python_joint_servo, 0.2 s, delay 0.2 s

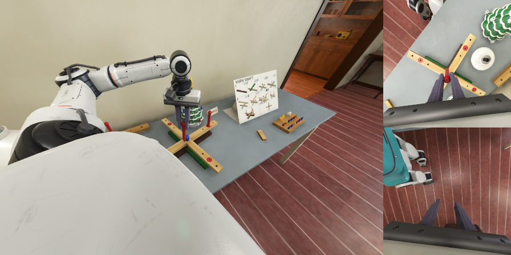R joints 102 71 -66 127 -63 115 -4, 300 -300 364, 0 0 -100, 92 -40 0, 47. L joints 44 85 -37 118 90 -99 72, 354 414 223, 0 0 -100, -66 75 0, 20. Torso joints 390. Base. Head 52 43. Camera 122 65 605, 45 57 -68, 78 -62 0
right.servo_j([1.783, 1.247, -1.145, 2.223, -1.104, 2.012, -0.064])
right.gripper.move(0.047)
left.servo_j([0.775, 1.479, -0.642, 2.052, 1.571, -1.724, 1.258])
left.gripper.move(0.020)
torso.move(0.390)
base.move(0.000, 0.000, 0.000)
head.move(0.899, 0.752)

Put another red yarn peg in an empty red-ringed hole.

right.servo_j([1.780, 1.250, -1.146, 2.226, -1.106, 2.009, -0.065])
left.servo_j([1.073, 1.120, -0.840, 1.981, 1.486, -1.902, 1.333])
left.gripper.move(0.001)
torso.move(0.391)
